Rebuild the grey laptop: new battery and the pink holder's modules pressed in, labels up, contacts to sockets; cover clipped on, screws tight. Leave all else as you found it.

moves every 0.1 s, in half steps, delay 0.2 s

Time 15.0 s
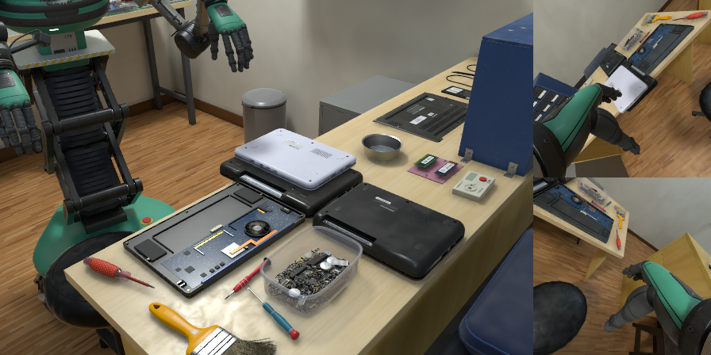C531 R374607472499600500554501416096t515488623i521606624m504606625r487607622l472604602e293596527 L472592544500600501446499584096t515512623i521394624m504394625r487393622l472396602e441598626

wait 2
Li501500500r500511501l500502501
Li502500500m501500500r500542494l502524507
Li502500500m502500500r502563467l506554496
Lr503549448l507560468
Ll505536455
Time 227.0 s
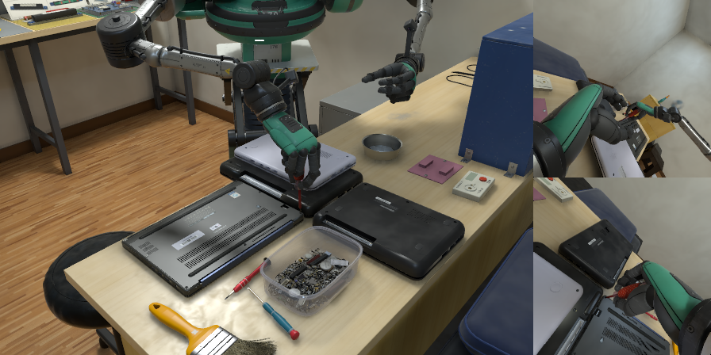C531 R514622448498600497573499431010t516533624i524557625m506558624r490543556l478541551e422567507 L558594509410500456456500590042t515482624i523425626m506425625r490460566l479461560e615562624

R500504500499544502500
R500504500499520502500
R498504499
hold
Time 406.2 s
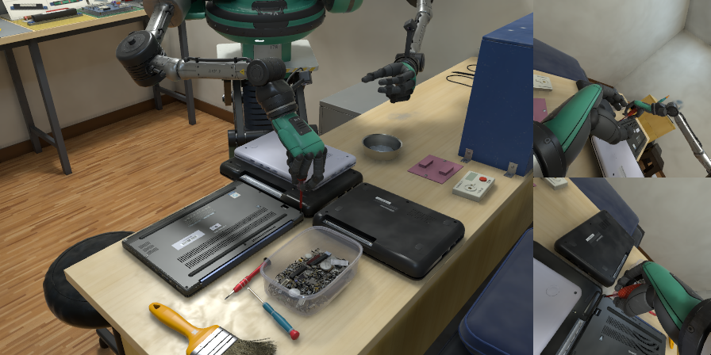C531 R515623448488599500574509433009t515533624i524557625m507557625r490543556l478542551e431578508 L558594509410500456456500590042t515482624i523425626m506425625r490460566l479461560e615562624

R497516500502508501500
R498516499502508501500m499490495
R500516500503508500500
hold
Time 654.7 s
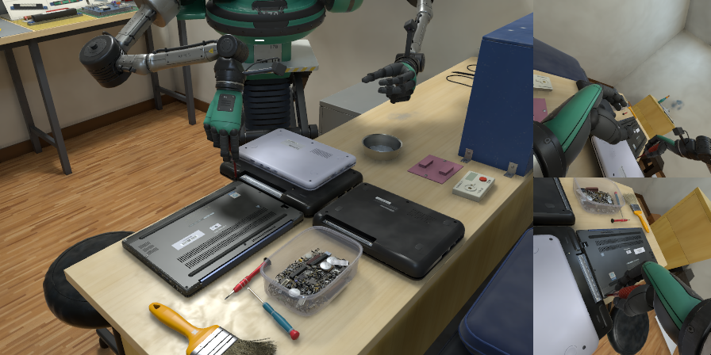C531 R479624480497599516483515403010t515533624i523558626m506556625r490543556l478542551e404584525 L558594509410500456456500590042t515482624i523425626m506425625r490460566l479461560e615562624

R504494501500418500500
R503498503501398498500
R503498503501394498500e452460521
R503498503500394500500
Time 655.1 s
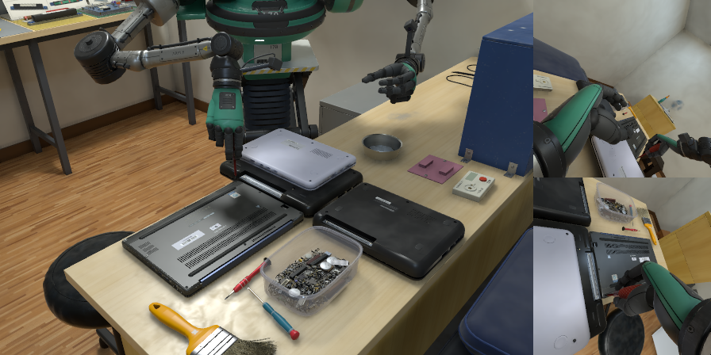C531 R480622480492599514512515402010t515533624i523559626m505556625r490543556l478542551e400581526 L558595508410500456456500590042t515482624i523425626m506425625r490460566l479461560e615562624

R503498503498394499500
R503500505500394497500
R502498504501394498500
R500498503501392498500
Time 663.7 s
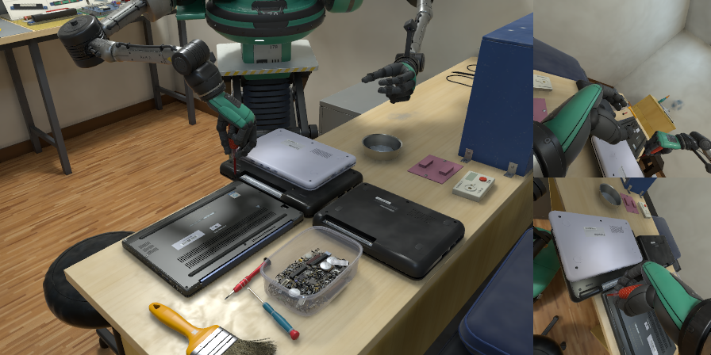C531 R480622481485599495599515500009t516533624i524558626m505556625r490543556l478542551e393572527 L558594509410500456456500590042t515482624i523425626m506425625r490460566l479461560e615562624

R499500502501394498500e550498458
R499500502500394500500
R497500500500394500500
R497500500500392500500
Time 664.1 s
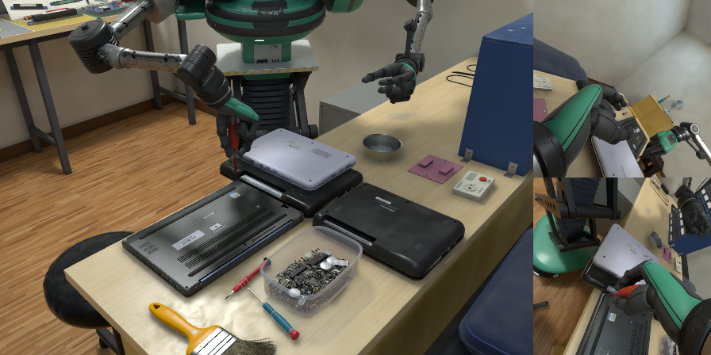C531 R480622481494599487571514569009t516533624i524558626m505556625r490543556l478542551e402573520 L558594508410500456456500590042t515482624i523425626m506425625r490460566l479461560e615562624

R497500500500392500500e555484464
R497500500502400501500e543460463
R497500497502436501500
hold
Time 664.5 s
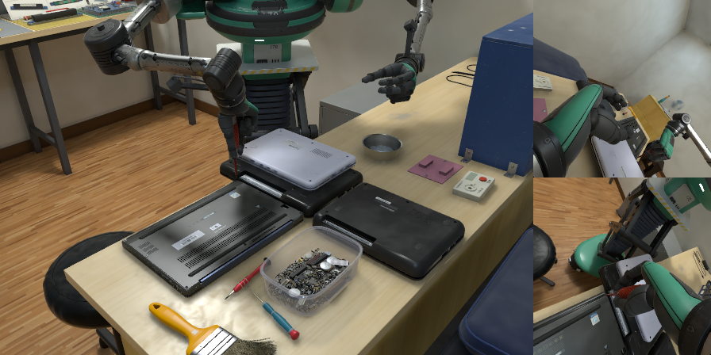C531 R480622481506599487502513599009t516533624i524558626m505556625r490543556l478542551e413572512 L558594508410500456456500590042t515482624i523425626m506425625r490460566l479461560e615562624

hold
R499498502
hold
R500504500
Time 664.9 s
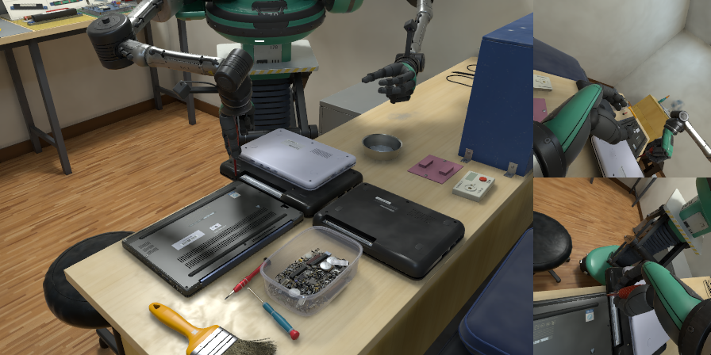C531 R480622481508599489484513598009t516533624i524558626m505556625r490543556l478542551e417568509 L558594508410500456456500590042t515482624i523425626m506425625r490460566l479461560e615562624

R500508500
hold
hold
hold
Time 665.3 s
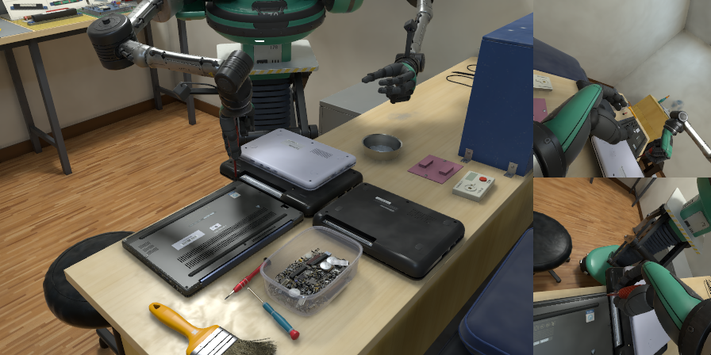C531 R480623481508599489484513598009t516533624i524558626m505556625r490543556l478542551e417568509 L558595508410500456456500590042t515482624i523425626m506425625r490460566l479461560e615562624

hold
Rt501516495i498489496
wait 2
R499500502500506500500
R499502502500520500500
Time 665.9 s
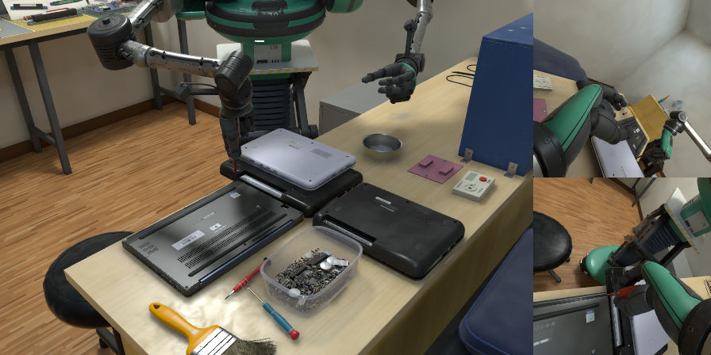C531 R480623481508599489484513598009t515533624i524558625m505556625r490543556l478542551e417568509 L558595508410500456456500590042t515482624i523425626m506425625r490460566l479461560e615562624

R500502500500536500500
R500502500500550500500
R500504500500564500500
R502504501500578500500
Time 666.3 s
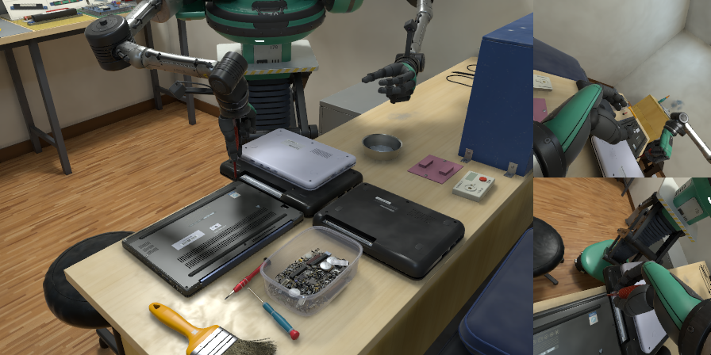C531 R480624481506599487502513599009t515533624i524558625m505556625r490543556l478542551e415569510 L558594509410500456456500590042t515482624i523425626m506425625r490460566l479461560e615562624

R503504500500586500500
R501504498500586500500
R500504500500576500500
R500504500500562500500
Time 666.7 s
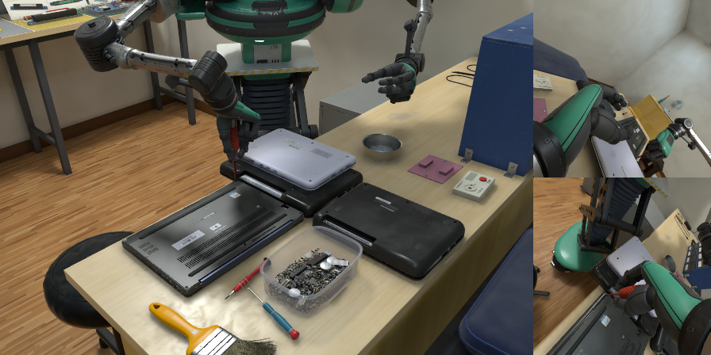C531 R480624481497599486555513582009t515533624i524558625m505556625r490543556l478542551e407571515 L558595509410500456456500590042t515482624i523425626m506425625r490460566l479461560e615562624

R500504500500542500500
R500504500498520499500
R499504502
R499504502500500500500
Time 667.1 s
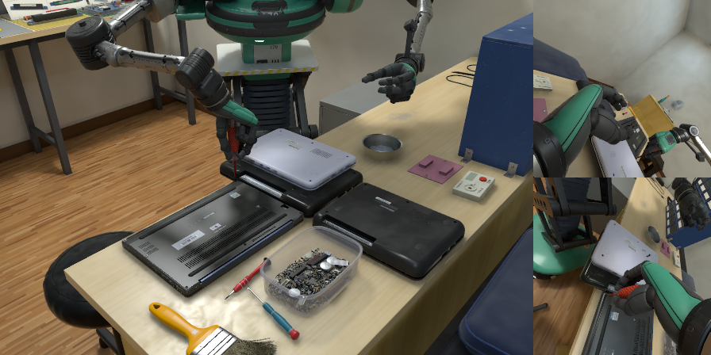C531 R480624481492599488583513555009t515533624i524558625m505556625r490543556l478542551e400571520 L558595509410500456456500590042t515482624i523425626m506425625r490460566l479461560e615562624

hold
hold
R500502503
hold
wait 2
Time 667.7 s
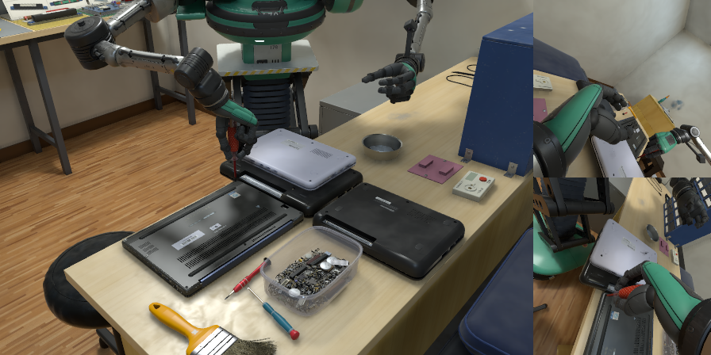C531 R480624481492599488583513554009t515533624i524558625m505556625r490543556l478542551e400571521 L558595509410500456456500590042t515482624i523425626m506425625r490460566l479461560e615562624

R502502501t503516495
R502500501
hold
hold
hold
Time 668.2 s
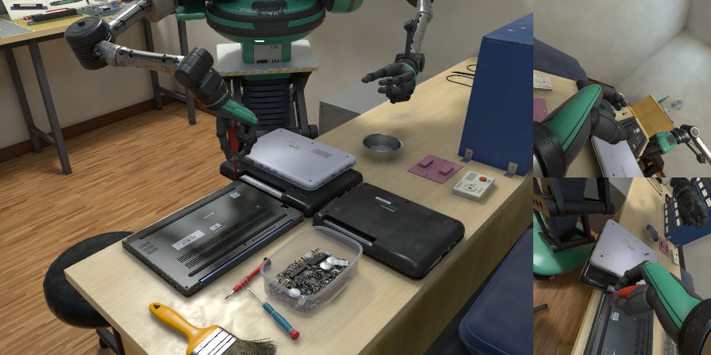C531 R480624481492599488583513554009t515533624i524558625m505556625r490543556l478542551e400572521 L558595508410500456456500590042t515482624i523425626m506425625r490460566l479461560e615562624

R500500500500502500500
R501502498500514500500
R501504498500530500500
R500504497500546500500
R500504497500558500500
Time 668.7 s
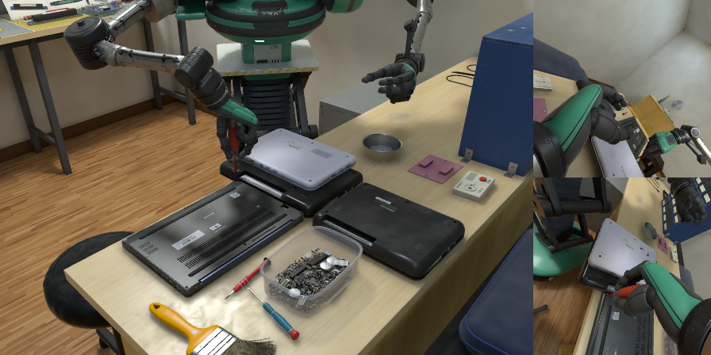C531 R480624481491599489587514548009t515533624i524558625m505556625r490543556l478542551e399572521 L558594509410500456456500590042t515482624i523425626m506425625r490460566l479461560e615562624

R500504497500572500500
R500504497500582500500
R500506497500584500500
R500504497500582500500
